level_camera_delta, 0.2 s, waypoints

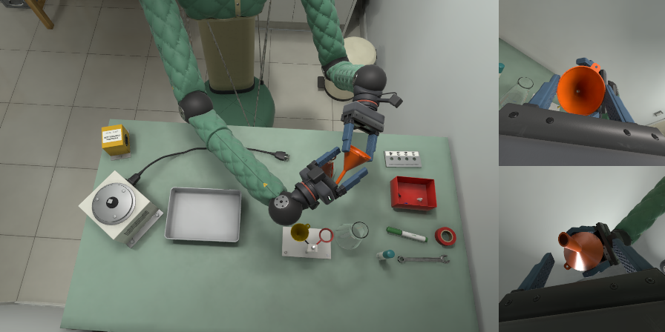R 257 807 312, 81 -15 57, -43 52 74, 99. L 279 791 332, -22 13 -97, -85 -50 13, 72. Camera 1149, 0 94 35, 100 1 0

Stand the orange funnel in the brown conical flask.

R466503477 L504496507506501495492
